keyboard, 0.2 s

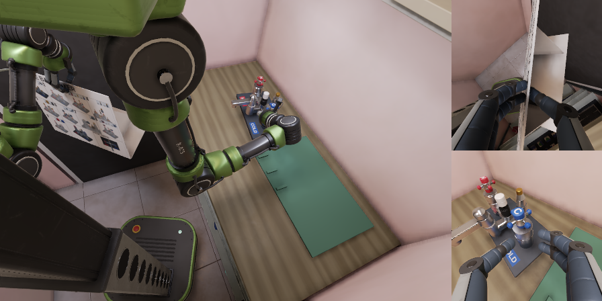R 252 664 638, 30 62 72, 92 0 -39, 36, tips 0 -27 145, 12 26 147, -12 26 147. L -517 538 605, -29 96 -2, 37 13 92, 0, tips 0 7 144, 12 -6 146, -12 -7 146. Base. Camera 1671, 7 82 56, 100 -8 0

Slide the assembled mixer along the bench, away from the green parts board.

R> f18 L> d1 f18
